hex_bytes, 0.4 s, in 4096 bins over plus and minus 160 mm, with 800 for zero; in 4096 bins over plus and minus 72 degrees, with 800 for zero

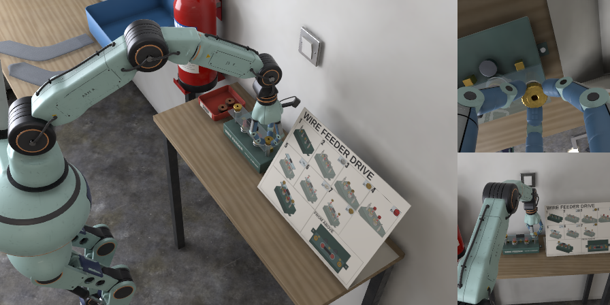R 130 1241 1209, 8 99 -8, -25 -6 -97, 20, tips 0 -17 145, 16 9 147, -15 10 146. Base. Camera 1361, 0 73 68, 100 -1 0

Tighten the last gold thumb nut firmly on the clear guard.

8028017F67FE803933F678007DD80F8128198147D280F827800800800
